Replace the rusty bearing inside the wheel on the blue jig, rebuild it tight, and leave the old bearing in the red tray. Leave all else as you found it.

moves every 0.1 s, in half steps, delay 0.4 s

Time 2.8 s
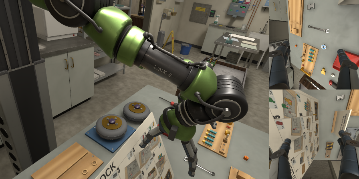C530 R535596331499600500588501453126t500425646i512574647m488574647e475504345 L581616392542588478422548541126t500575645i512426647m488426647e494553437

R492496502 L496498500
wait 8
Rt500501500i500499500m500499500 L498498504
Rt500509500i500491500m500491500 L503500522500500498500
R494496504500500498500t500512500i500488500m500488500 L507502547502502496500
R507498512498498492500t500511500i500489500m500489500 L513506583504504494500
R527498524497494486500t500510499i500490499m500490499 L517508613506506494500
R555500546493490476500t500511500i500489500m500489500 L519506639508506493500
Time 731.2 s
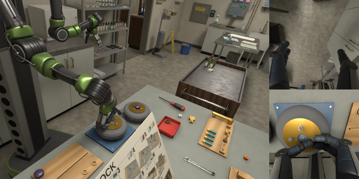C530 R485641407500600500451500413001t500489630i512509631m488506631e399566426 L424612626507599512408501540126t500575645i512426647m488426647e382577548

R499500502498592499500t500504498i500495498
R501500503498612499500t500505497i500495497m500498499
R501500503501596498500i500494497
R502500501501560496500
R501500498t500507496i500493496m500498499
hold
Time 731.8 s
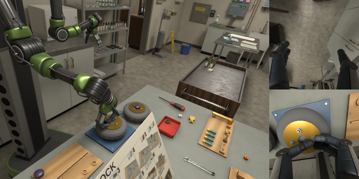C530 R485642408499600500431499428000t500491629i512510631m488505629e395569428 L424612626507599512408501540126t500575645i512426647m488426647e382577549

Rt500507496i500492496
R499500496500502500500t500508495i500492495m500498499
Ri500491495
hold
Rt500507496i500493496
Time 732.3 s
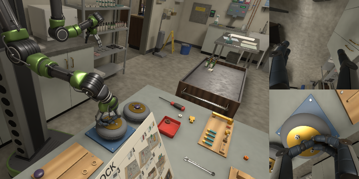C530 R486642409500600500407500463000t500492629i512510631m488503628e389571432 L424612626507599512408501540126t500575645i512426647m488426647e382577549

Rt500502499i500497499m500499500
R497498495t500499500i500501500m500501500
Rt500497500i500502500m500503500
Rt500496500i500504500m500504500
Rt500496500i500505500m500505500
Rt500491501i500506500m500511502
Rt500491500m500510502
Rt500495500m500508502
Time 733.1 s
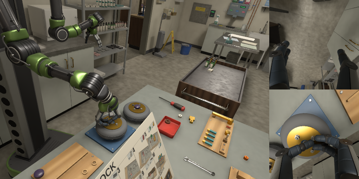C530 R486642408500600500407500464000t500490629i512510631m488503628e389571432 L424612626507599512408501540126t500575645i512426647m488426647e382577549

Rt500499500m500505501
hold
hold
R498494499
R498488499i500500499
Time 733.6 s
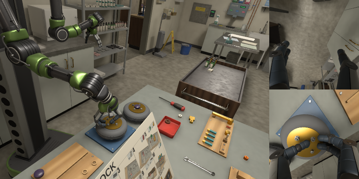C530 R486642408500600500407500464018t500481629i512517631m488514630e389571432 L424612626507599512408501540126t500575645i512426647m488426647e382577548

R497484501
R497482501
R497482501
R498486499
R498492499
hold
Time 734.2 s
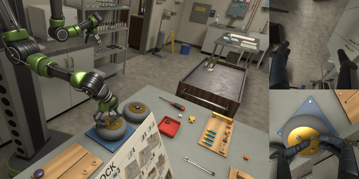C530 R486640408500600500407500464018t500481629i512517631m488517630e389572432 L424612626507599512408501540126t500575645i512426647m488426647e382577548

hold
R510498501500466500500
R523500501500434500500
R537500502500408500500
R543500503500402500500
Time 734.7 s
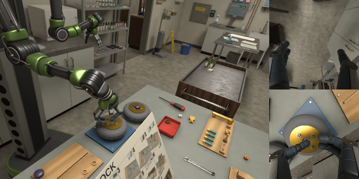C530 R486638408500600500407500464018t500481629i512517630m488517630e389572432 L424612626507599512408501540126t500575645i512426647m488426647e382577549

R539500504500400500500
R528498505500406500500
R516496503503432499500
hold
hold
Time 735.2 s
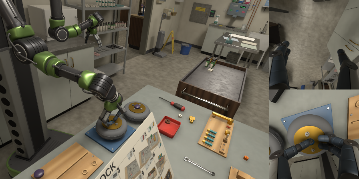C530 R492638409500600499437499423018t500481629i512517630m488517630e400566427 L424612626507599512408501540126t500575645i512426647m488426647e382577549

R496498501500498500500
hold
hold
hold
R498500499
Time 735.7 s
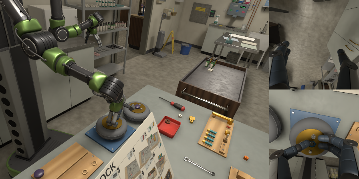C530 R495638409500600500469500405018t500481629i512517630m488517630e412558422 L424612626507599512408501540126t500575645i512426647m488426647e382577548

R498508499
R496516499
R496518499
R498516499
hold
hold
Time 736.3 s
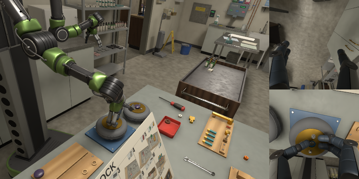C530 R495639409500600500469500405018t500481629i512517630m488517630e412558422 L424612626507599512408501540126t500575645i512426647m488426647e382577548

hold
hold
Rt500505500i500495500m500495500
hold
Rt500505500
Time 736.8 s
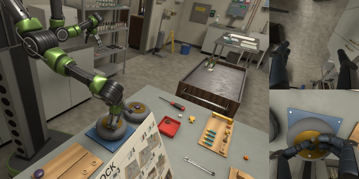C530 R495642409500600500469500405018t500481629i512517630m488517630e414556422 L424612626507599512408501540126t500575645i512426647m488426647e382577548

Rt500505500i500495500m500495500
Rt500505500i500495500m500495500
Rt500503500i500495500
Rt500499500i500495500m500495500
Ri500500501m500495500
R497500501500522500500t500506497i500497498m500498499
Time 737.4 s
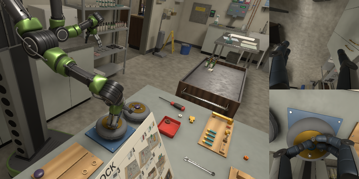C530 R495642409500600500469500405006t500488630i512511630m488511630e413556422 L424612626507599512408501540126t500575645i512426647m488426647e382577548

R497500503500560500500t500511493i500494496m500496496
R499500504500594500500t500509495i500495496m500498497
R498500506500614500500t500505498m500499499
R499500504500622500500t500505497
R501500504501624498500t500506497i500493496
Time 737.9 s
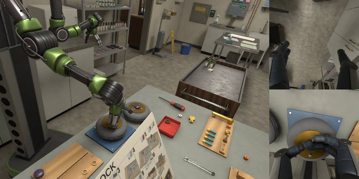C530 R495642409500600500463500407000t500490629i512508631m488505630e413557422 L424612626507599512408501540126t500575645i512426647m488426647e382577548

R501500503501602498500m500499500
R502500501499562496500t500507496i500492495m500499499
R500500500499528497500
Rt500508496i500491495m500499499
hold
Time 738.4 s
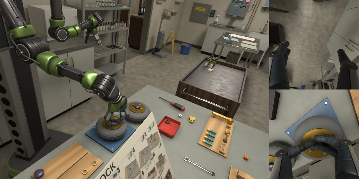C530 R495642410499600500407499464000t500491629i512509631m488504628e400566429 L424612626507599512408501540126t500575645i512426647m488426647e382577548

R496498499500500500500t500508495i500490494m500498499
hold
Rt500509494i500489493m500498499
Rt500507495i500491495
Rt500502499i500497499m500500499
Rt500499500i500501500m500501500
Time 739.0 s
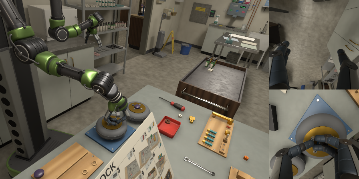C530 R496642410500600500402500482000t500491629i512510631m488502627e397568432 L424612626507599512408501540126t500575645i512426647m488426647e382577548

Rt500498500i500502500m500503500
Rt500496500i500504500m500504501
Rt500495500i500505500m500505501
Rt500492500i500509500m500511502
R498500499t500494500i500509500m500510502
Ri500509500m500509502
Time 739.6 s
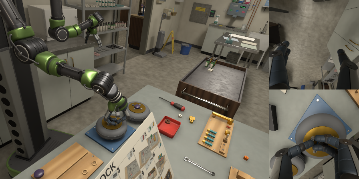C530 R496642410500600500402500482000t500490629i512510631m488503627e397568432 L424612626507599512408501540126t500575645i512426647m488426647e382577548

Rt500499501m500505502
hold
R498496499i500502501
R498494499
R498488499i500500501
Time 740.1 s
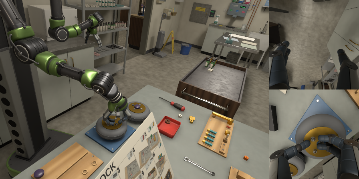C530 R496642410499600500402499482017t500482629i512519630m488514629e397568432 L424612626507599512408501540126t500575645i512426647m488426647e382577548

R498484499i500497500
R498480499i500496500
R497480501i500496500
hold
hold
